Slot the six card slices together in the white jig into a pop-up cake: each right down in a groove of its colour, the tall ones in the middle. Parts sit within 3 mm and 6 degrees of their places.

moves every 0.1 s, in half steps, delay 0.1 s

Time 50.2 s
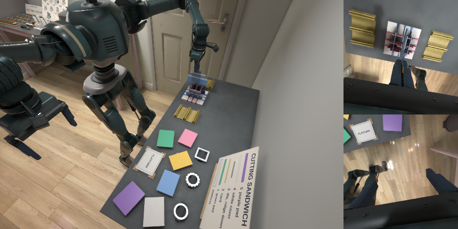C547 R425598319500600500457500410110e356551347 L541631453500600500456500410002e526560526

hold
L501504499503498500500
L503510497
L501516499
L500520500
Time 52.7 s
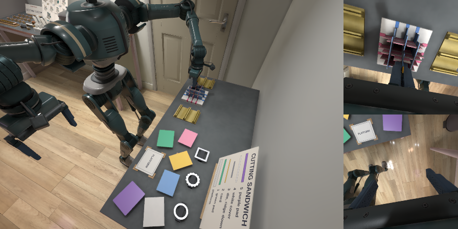C547 R425598319500600500457500410110e356551347 L541657453499600501457501410008e528572521

hold
L500496500
L500490500
L500478500500500500540
L500460500500500500540
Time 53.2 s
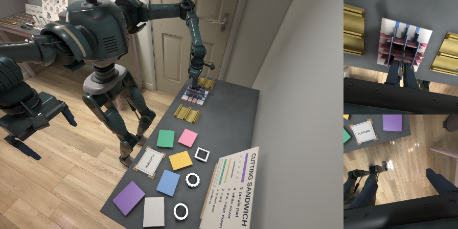C547 R425598319500600500457500410110e356551347 L541656453499600501457501410013e528572521

L499444501500500500540e496468510
L497430503500500500540e494458516
L490422505500500500540
L479420508500500500540
L471426514500500500540
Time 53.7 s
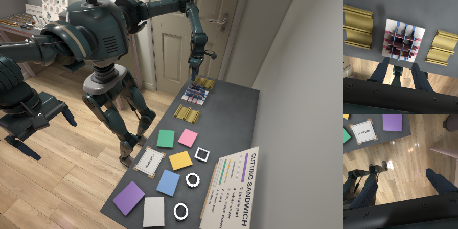C547 R425598319500600500457500410110e356551347 L540639454500600501457501410056e527564524

L464438518500500500540
L461452519500500500540
L467468516500500500532
L475482512
L486492506
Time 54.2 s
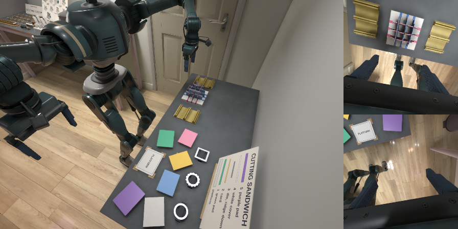C547 R425598319500600500457500410110e356551347 L531625458500600501457501410101e524558532

hold
hold
hold
hold
L500500500
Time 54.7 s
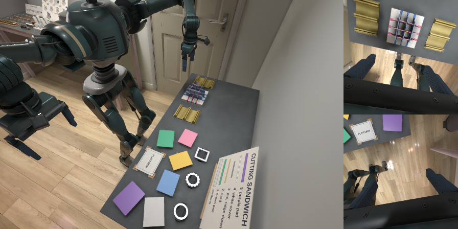C547 R425598319500600500457500410110e356551347 L530625459500600501457501410110e524557533

hold
hold
hold
hold
hold
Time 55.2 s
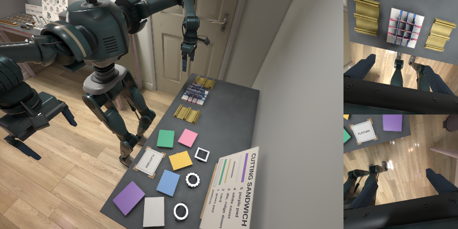C547 R425598319500600500457500410110e356551347 L530625459500600501457501410110e524557533

done
